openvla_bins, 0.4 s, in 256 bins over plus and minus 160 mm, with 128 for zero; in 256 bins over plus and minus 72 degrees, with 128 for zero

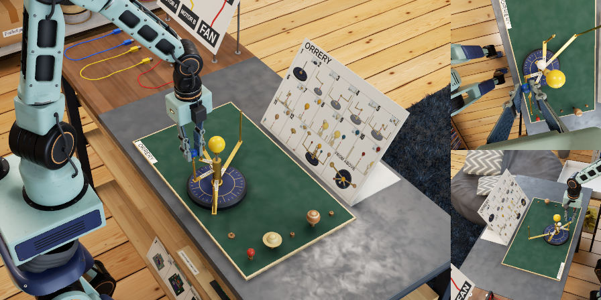R -83 1 1546, 2 73 68, 81 -42 42, 21. Base. Camera 1242, 1 -74 -68

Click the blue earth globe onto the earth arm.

128 132 132 128 128 128 0 128 128 128
